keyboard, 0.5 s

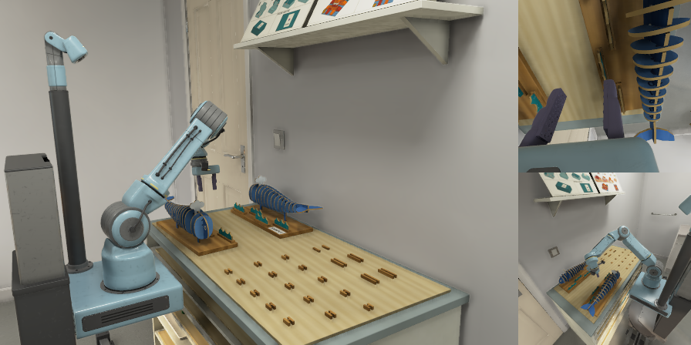R -234 372 1620, 7 99 -15, -84 -3 -54, 50. Base. Camera 1362, 0 19 98, 100 2 0

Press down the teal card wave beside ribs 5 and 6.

> d17 f66 s48 i3 j2
